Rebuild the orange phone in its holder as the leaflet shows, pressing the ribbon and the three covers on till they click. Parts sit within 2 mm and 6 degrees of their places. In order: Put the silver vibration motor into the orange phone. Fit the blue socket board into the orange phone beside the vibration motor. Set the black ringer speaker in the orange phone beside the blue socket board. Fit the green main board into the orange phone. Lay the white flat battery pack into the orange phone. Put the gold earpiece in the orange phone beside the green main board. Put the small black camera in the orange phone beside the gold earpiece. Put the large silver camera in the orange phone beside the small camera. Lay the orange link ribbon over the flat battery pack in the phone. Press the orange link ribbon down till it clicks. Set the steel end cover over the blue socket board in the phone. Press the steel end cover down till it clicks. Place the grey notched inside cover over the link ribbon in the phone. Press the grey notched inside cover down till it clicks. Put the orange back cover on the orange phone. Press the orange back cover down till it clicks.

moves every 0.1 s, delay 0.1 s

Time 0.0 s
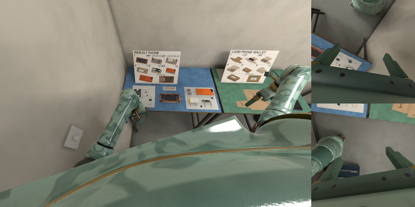C561 R637636332499600500595501531110e594593275 L468653311500600499405499469110e442603244 E483560

hold
E510494
E535479
E566462
E587449
E588449
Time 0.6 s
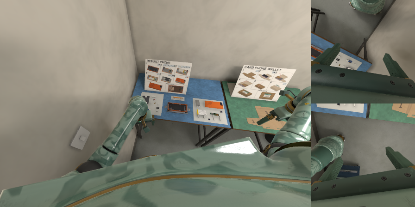C556 R651638307499600500599501516110e600595258 L480655313499600499401499484110e444604251 E492555

E566462
hold
hold
hold
hold
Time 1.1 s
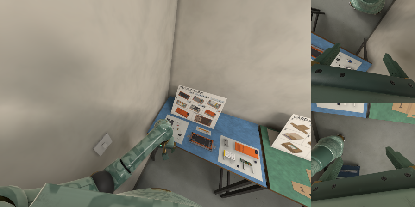C546 R666641259499600500599501488110e603598225 L504658311499600499401499512110e452608262 E507546

hold
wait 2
Le496499505
Le490498511
Le488497513
R499499500
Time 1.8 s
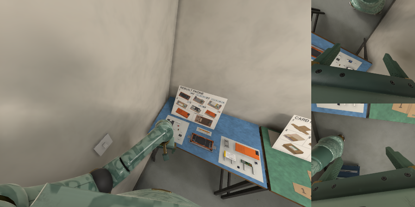C546 R666641258499600500599501487110e603598225 L504658311499600500401499512110e450607264 E508546

hold
hold
hold
B500499500
B502495499
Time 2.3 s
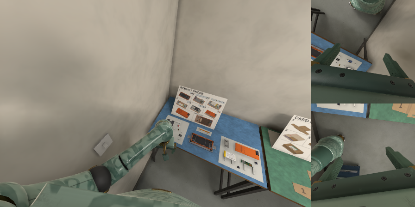C546 R666641258499600500599501487110e603599225 L504658312499600500401499512110e449607266 E508546

B505487497
B508479494
L503500500 B510472492
R504502500 B512465490
B514459489
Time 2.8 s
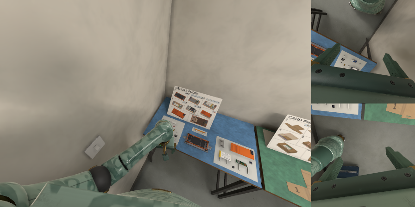C546 R666641258500600500599501487110e601599225 L504658311499600500401500512110e447607265 E508546

B516454488
B518450487
B519447486
B520445485
B520444485
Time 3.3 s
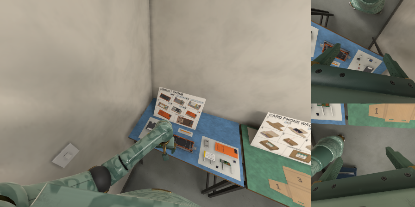C546 R666641258499600500599501487110e600598225 L504658311499600499401499512110e446607265 E508546

B520444485
B519445486
B518448486
B517451487
B516456488
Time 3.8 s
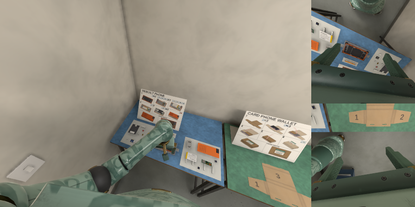C546 R666641258499600500599501487110e600598225 L504658311499600499401499512110e446607265 E508546

B514462490
B511468492
B509475493
B506482495
B504490497
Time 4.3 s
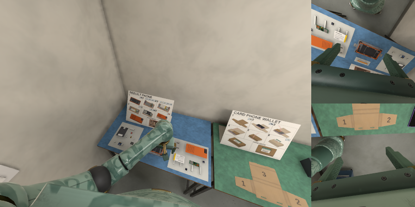C546 R666642258499600500599501487110e601598225 L504658311499600499401499512110e447607265 E508546

hold
hold
hold
hold
hold
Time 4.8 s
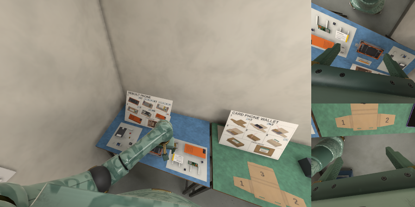C546 R666641258499600500599501487110e604598225 L504658311499600500401499512110e449607266 E508546

hold
hold
hold
hold
R500504499e493508516 L500504500e500504500
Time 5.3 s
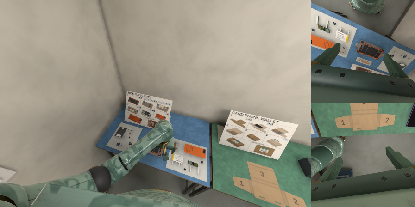C546 R666641258499600500599501487110e603598225 L504658311499600499401499512110e449607266 E508546

R501512499e486518535 L500512500e500512500
R499521501e484523547 L500521500e500519500
R499525501e485520550 L499525500e499522500
R498526500e488515548 L499526500e499522501
R498524499e491510543 L500523500e500522500
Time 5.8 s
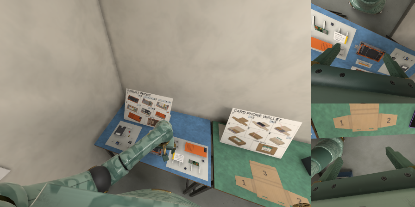C546 R666643258499600501599501488110e597598241 L504659311499600499401499512110e449606265 E508546

R499518499e495507538 L500517500e501521500
Re498500533 L500508499e501516499
R499502500
R499499500 L500499500
hold
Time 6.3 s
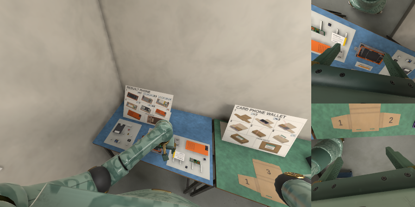C546 R666641258500600501599500488110e594594259 L504658311499600499401499512110e449607265 E508546

hold
hold
L501500500500501500500
L503500502500504499500e496497508
L506501505500508498500e491493518
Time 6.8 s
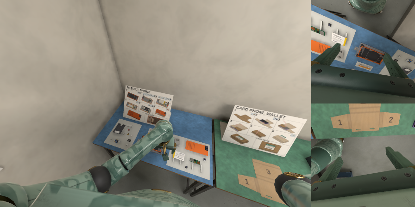C546 R666641258500600500599500488110e594594259 L505658311500600499401500513110e449607266 E508546

L506503508500512497500e486489528
L502505510499515497500e482484535
L493508513498516498500e478478540
L481510518497514500500e474471543
L466511525496511501500e471465545
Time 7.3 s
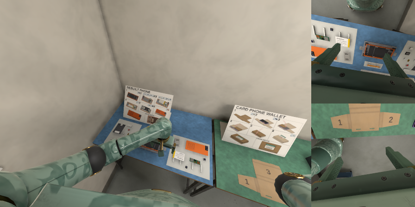C546 R666641258500600500599500488110e594594259 L505661316503600498407503536110e441600280 E508546

L452509534496506502500e468459543
L440505542497501502500e467456538
L434499546499496502500e467455532
L432493548501492501500e469456525
L435488548502490500500e472459518
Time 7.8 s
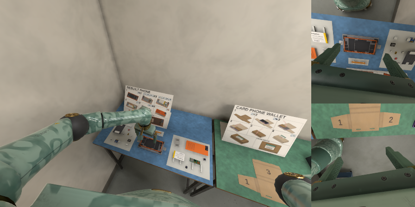C546 R666641258500600500599500488110e594594259 L477663336499600494408502540110e425580300 E508546

L443485542503491500500e478465513
R500500499 L455486532504492500500e483473509
L469489522504494500500e488482505
L485494511
hold
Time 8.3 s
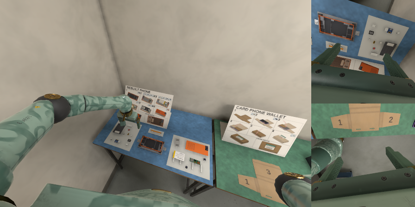C546 R666641258500600500599500488110e594594259 L453657353500600500404500527110e414563306 E508546

hold
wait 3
L500500499
hold
hold
hold
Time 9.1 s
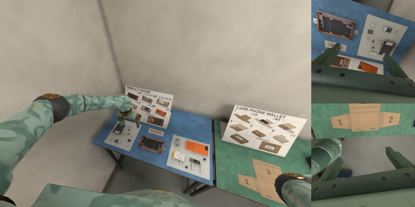C546 R666641258500600500599500488110e594594259 L453657354500600500404500527110e414563306 E508546

hold
R500498498498499500500
R502496495495498499500
R504494491492496497500e498499503
R505491488489494496500
R506487485485491495500
R507484481480489494500
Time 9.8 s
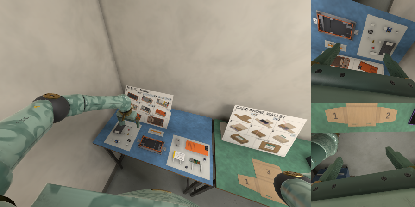C546 R668639255503599490600496493110e594594259 L453657354500600500404500527110e414563306 E508546

R508481477476487494500
R510479474471484495500
R511476472466481497500e494507494
R513472471460478498500e493509492
R515467474454475500500e492511488
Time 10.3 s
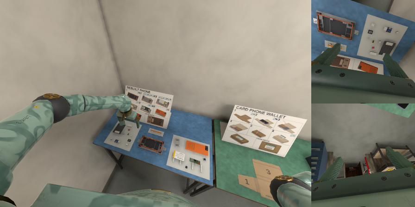C546 R673629243521584450597490524110e591597257 L453657354500600500404500527110e414563306 E508546

R517462480447473503500e491512484
R519457492442471505500e491513481
R519454510437470506500e490513479
R516456531432470507500e489513476
R509464555426471508500e489513474
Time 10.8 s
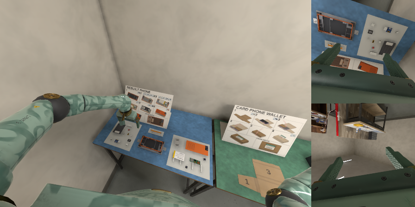C546 R682609237555516418573538557110e587603249 L453657354500600500404500527110e414563306 E508546

R499480577421471507500e488514472 L500500499
R485503596416472505500e487513469
R467532607413472501500e487511467
R446561609411472495500e487509466
R424581606410471487500e490506467
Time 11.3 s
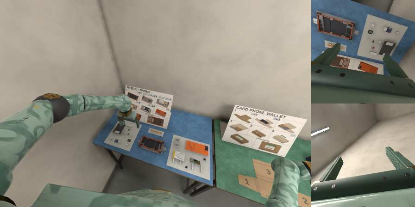C546 R677604278584447493552584486110e581609235 L453657353500600500404500527110e414563306 E508546

R406580602414469472500e499502472
R395557602422466453500e513497482
R393528597435464434500e526492493
R398510581450465421500e536487501
R408506559464466415500e541482506
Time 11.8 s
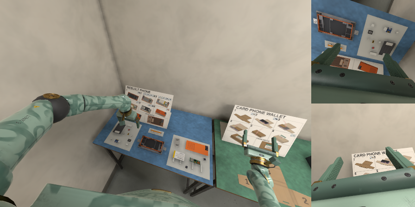C546 R635634326538474589590489458110e582609226 L453657354500600500404500527110e414563307 E508546

R423505538479467420500e542478512
R439502523491467432500e543474518
R455502512497467444500e544470522
R470507501498467450500e543465522
R482514491498468453500e539463520
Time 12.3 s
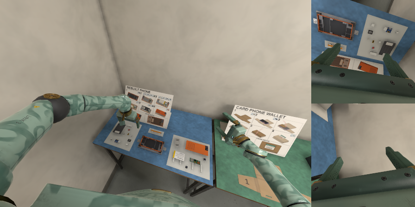C546 R591637350468518593492402516110e602599233 L453657354500600500404500527110e414563306 E508546

R481518485498468459500
R463518483499466466500
R439516482499464475500
R424515479499463480500
R426514475500464482500e496488533
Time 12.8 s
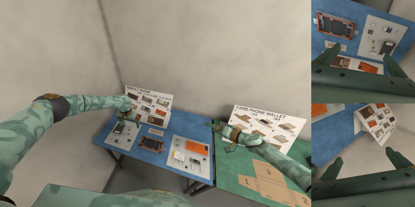C546 R573646343443550565428431489110e614585244 L453657354500600500404500527110e414563307 E508546

R437514471501464482500
R450514467501465481500
R464515465501467481500e495484529
R476516466501470481500e495482528
R488516468502471480500e495482526
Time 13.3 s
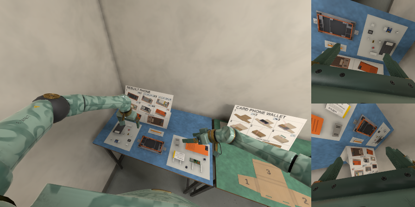C546 R543654328434571526431458442110e611579259 L453657354500600500404500527110e414563306 E508546

R498515471502473480500e495482523
R508514473502475481500e496481521
R515513477502477481500e496481519
R520511481503478482500e496482518
R523509484502480483500e497482515
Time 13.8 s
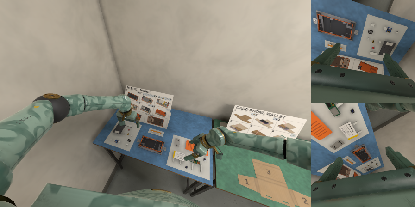C546 R544663313456590504455482412110e609569270 L453657354500600500404500527110e414563306 E508546

R525506487502483484500e497483513
R526504490502485485500e497484512
R526503493502486486500e497484511
R525502494502488488500e497488509
R523500496501490490500e498488507
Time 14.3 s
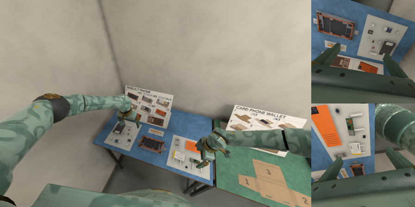C546 R557666307483599499482495402110e608561277 L453657353500600500404500527110e414563306 E508546

R520499497501492491500e498490506
R517499498501493492500e498492505
R513499498501495494500e499494503
R509499499501497496500e500494502
R505499499500498498500
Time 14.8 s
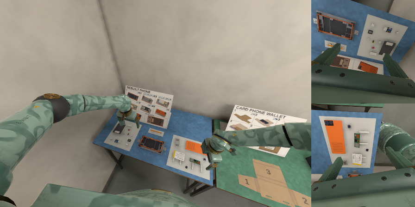C546 R567666306498600500496500400110e607556279 L453657354500600500404500527110e414563306 E508546

hold
hold
R500500500
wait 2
R500499499
L500499500
Re502501500 Le499501501
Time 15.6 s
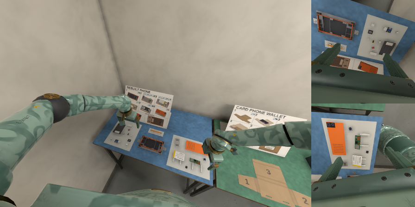C546 R569666306500600500497500400110e607555280 L453657354500600500404500527110e414563306 E508546

hold
Re502502500 Le497502501
Re503502499 Le496502501
Re503503499 Le496504501
Re503502499 Le496503501
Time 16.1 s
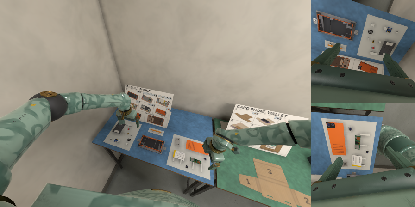C546 R569663306500600500497500400110e608553279 L453654354500600500404500527110e413561307 E508546

R500499500e503502500 L500499499e496504501
Re504503499 Le495504501
R500499500e504504499 Le495505501
Re505504499 Le495506501
Re505504499 Le494506501
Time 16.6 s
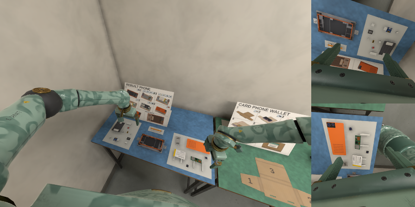C546 R569657306500600500497500400110e610548279 L453648353500600500404500527110e410557307 E508546

Re505505498 Le494506501
Re505505498 L500499499e494507501
Re505505498 Le494507501
Re505506498 Le494508501
R500499500e505506497 Le494508501
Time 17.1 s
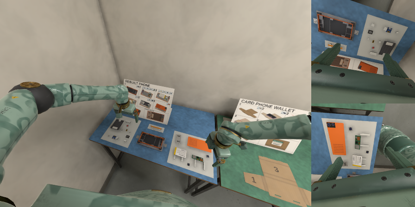C546 R569648305500600500497500400110e612542278 L453639353500600500404500527110e407552307 E508546

Re506507497 Le494509501
Re506507496 Le495509501
Re505507497 Le495509501
Re505507496 Le495509501
Re505508496 Le495510501
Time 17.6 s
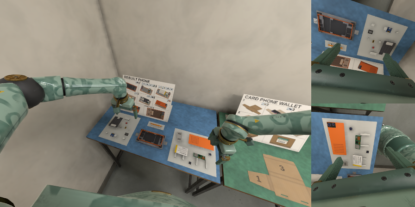C546 R569637305500600500497500400110e615535275 L453628352500600500404500527110e404545306 E508546

Re505508496 Le495509501
Re505509496 Le495510501
Re505510495 Le495511501
Re505510495 L500499499e495511501
Re505510495 Le496511501
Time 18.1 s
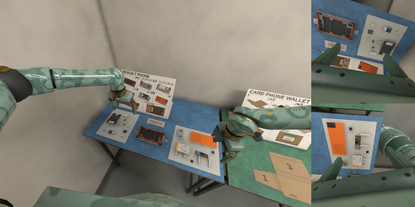C546 R568625303500600500497500400110e618527271 L453616351500600500404500527110e400538305 E508546

Re504510495 Le496511501
Re504510495 Le497511501
Re504511495 Le497511501
Re504510495 Le497510501
Re503511495 Le497510501
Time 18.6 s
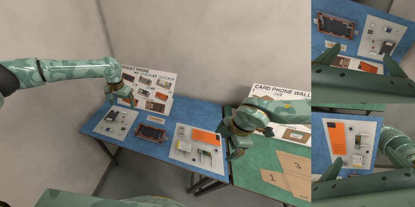C546 R568615302500600500497500400110e620522267 L452606349500600500404500527110e398534304 E508546

Re504512495 Le497511501
Re504512495 Le498511501
Re503510496 Le498509501
Re502510496 Le499509501
Re503512496 Le498511502
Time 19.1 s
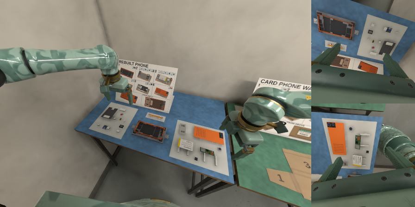C546 R568603299500600500497500400110e622516262 L452594347500600501404500527110e396527302 E508546

Re503512496 Le498511501
Re502511496 L500500500e499509501
Re502512496 Le499510502
Re503514496 Le499512502
Re503513496 Le499510502
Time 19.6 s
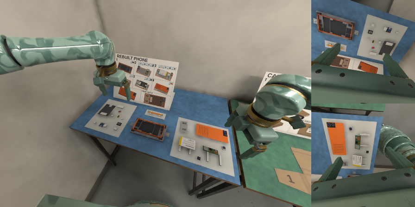C546 R567592296500600500497500400110e623511256 L452583343500600500404500527110e394521299 E508546

Re502513497 Le499509502
R500500499500500499500e502514497 Le499510502
Re502515497 L499500499e499512502
Re502516497 Le499512502
R500501500500500500500e502514497 Le500511502
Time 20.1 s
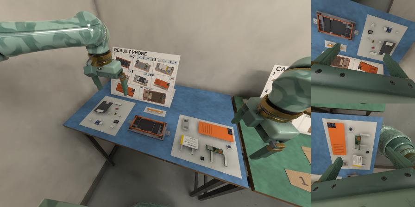C546 R567582292500600500497500400110e624508251 L451573340500600500404500527110e393517296 E508546

Re502512498 Le501509502
Re501510499 L500500500e501507502
Re501510499 Le501507502
L500501499
Re501509499 Le500506502
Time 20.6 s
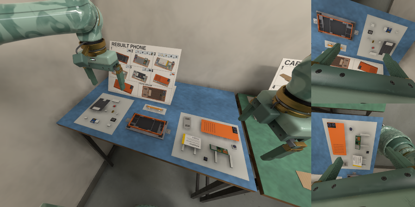C546 R567571288500600500497500400110e624504246 L451563336500600500404500527110e392511293 E508546

L500500499
Re501510500 Le501507502
hold
Re501507500 Le501505502
R500500500
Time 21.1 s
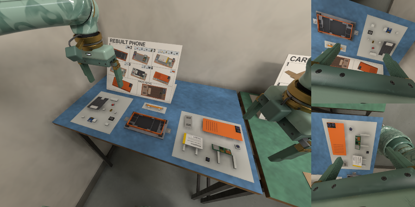C546 R566567286500600500497500400110e624504243 L450558334500600500404500527110e392509291 E508546

Re501505500 Le501504502
L500501500
hold
hold
L500500499
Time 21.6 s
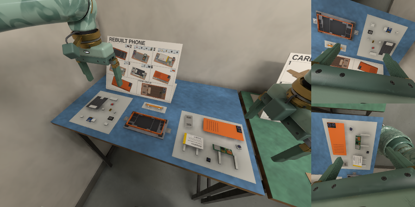C546 R566565286500600500497500400110e624504242 L450557333500600500404500527110e392509291 E508546

hold
hold
R500509501500502500500e502508504 L497509504500497501500
R499521504500505500460e502516511 L494519510500494501460
R497536508500509500460 L490533518499491500460
R496546511500512500460 L486543524499489500460
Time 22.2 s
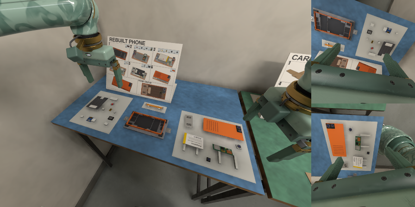C546 R566569286500600500494500400092e625506245 L449560335499600500403499523098e392510292 E508546

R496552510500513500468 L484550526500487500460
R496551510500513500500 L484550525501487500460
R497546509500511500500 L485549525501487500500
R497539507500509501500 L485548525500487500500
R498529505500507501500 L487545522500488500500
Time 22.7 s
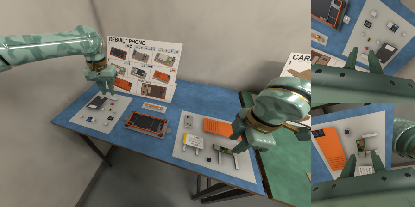C546 R564594292501600499473499404038e623516256 L441584348500600499400500501028e392523296 E508546

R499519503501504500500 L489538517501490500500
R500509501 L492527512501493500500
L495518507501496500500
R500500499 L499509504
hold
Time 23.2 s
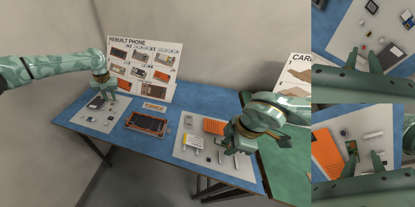C546 R564603293500600499467499406038e622521260 L436602356500600498401499485028e395533299 E508546

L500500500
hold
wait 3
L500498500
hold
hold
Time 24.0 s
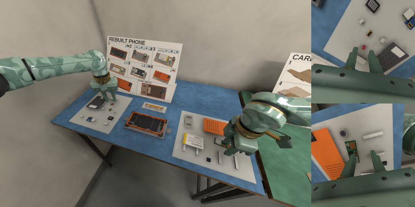C546 R564603293500600499467500406038e622521259 L436603356500600499401499485028e395533299 E508546

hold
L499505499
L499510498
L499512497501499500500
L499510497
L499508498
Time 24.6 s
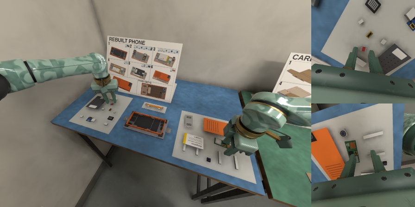C546 R564603293500600499467500406038e622521259 L436606356500600499401499485028e395535299 E508546

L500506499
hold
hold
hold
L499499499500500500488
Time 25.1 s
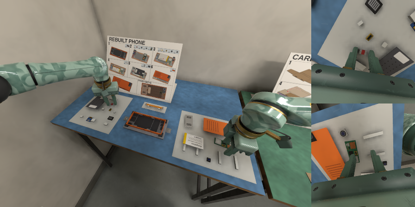C546 R564603293500600499467500406038e622521260 L436609355500600500401499484028e395536299 E508546

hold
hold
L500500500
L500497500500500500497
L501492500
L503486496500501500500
